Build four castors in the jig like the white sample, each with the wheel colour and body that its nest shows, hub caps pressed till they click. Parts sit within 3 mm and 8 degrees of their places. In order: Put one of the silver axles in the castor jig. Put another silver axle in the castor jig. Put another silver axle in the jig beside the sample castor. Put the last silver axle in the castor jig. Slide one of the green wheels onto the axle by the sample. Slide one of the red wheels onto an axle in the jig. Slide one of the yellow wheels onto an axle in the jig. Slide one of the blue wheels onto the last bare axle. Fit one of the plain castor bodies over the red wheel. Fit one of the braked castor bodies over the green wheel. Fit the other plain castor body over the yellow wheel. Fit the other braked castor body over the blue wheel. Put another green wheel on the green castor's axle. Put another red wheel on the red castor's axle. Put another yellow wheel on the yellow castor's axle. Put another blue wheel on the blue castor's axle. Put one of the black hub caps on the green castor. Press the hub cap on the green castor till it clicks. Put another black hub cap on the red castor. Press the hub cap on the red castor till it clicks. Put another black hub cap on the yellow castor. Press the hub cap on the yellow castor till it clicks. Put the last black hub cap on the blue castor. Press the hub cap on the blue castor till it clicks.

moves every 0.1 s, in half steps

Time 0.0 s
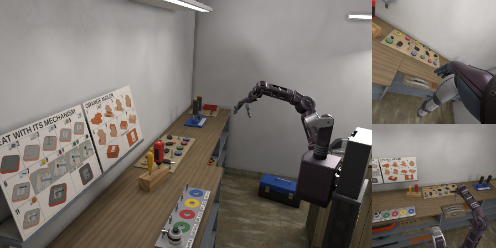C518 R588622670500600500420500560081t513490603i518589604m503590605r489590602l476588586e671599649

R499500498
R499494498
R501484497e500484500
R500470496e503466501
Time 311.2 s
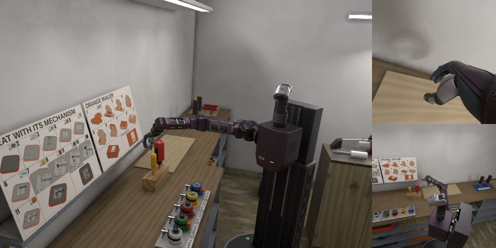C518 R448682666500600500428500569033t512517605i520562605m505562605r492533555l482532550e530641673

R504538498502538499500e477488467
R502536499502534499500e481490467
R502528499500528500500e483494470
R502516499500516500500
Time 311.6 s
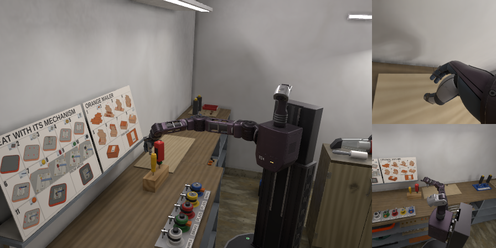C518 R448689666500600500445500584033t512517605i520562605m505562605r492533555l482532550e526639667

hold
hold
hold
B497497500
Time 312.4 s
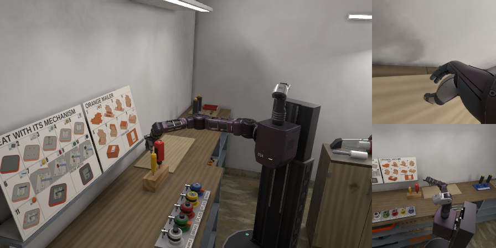C518 R449690679501600500449500586033t512517605i520562605m505562605r492533555l482532550e526639676

B459460501
B456457500
B454455501
B456457501
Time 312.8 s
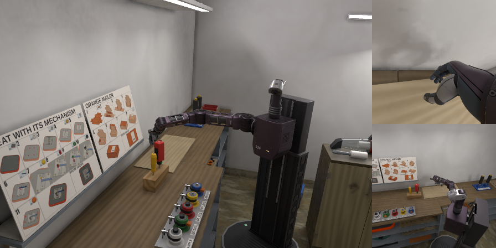C518 R451690705501600500449500586033t512517605i520562605m505562605r492533555l482532550e529639702

B460461501
B467467500
B474474500
B483483500
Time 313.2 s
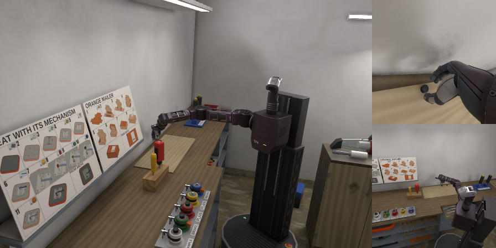C518 R453690724500600500449501586033t512517605i520562605m505562605r492533555l482532550e531639723

B492493500
hold
hold
hold
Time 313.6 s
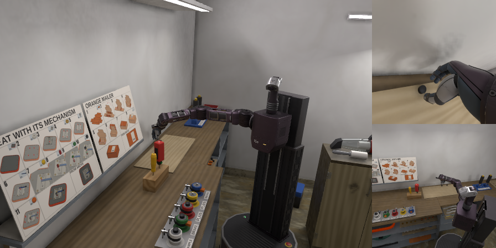C518 R453690724500600500449500586033t512517605i520562605m505562605r492533555l482532550e531639725

hold
hold
hold
R504498498
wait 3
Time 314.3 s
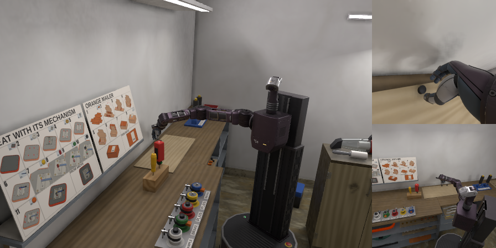C518 R453690725501600500449500586033t512517605i520562605m505562605r492533555l482532550e531639725

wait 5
R501498497
hold
hold
hold
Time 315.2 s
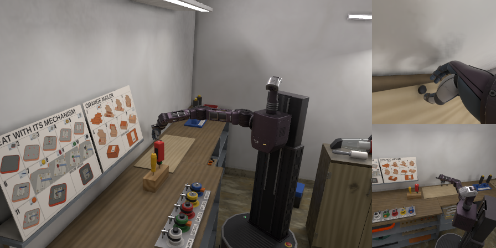C518 R453690724501600500449500586033t512517605i520562605m505562605r492533555l482532550e531639725

R500506500
R498516501501500502500
R498530501
R500538500t500506500i500496500m500496500
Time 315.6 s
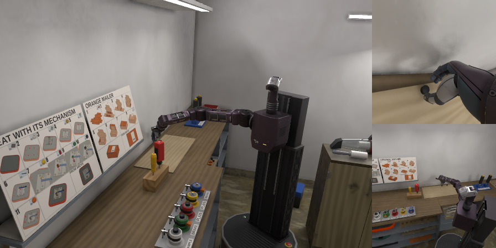C518 R452695725500600500449500586033t512517605i520562605m505562605r492533555l482532550e530640724

R502534499
R502526499t500506500i500496500m500496500
R502514499t500505500i500496500m500496500
R502506499t500504500i500496500m500496500
